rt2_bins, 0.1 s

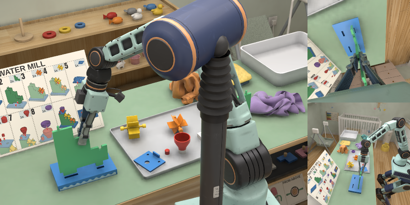R 427 361 160, -3 34 -94, -99 -12 -1, 7. Base. Camera -823 464 1070, 81 -22 -54, -29 -96 -3

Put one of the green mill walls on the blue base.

0 128 128 126 128 128 128 254 128 128 128
